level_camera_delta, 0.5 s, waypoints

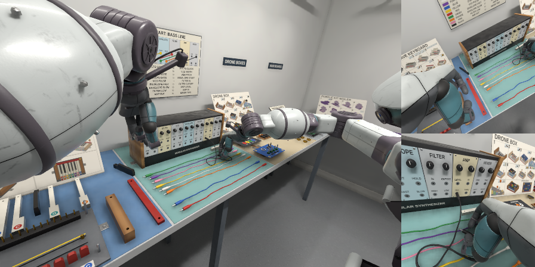R 140 441 839, -32 94 -7, -7 5 100, 8, tips 25 38 134, 26 78 136, 9 54 92. L -117 210 415, 26 96 -6, 58 -21 -79, 8, tips 24 -38 133, 26 -79 135, 8 -54 93. Base. Camera 450, 3 36 93, 100 -7 0

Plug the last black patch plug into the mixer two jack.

R499507499500500502501t500500500i500500500m500500500 L500500500t500500500i500500500m500500500 B500500500
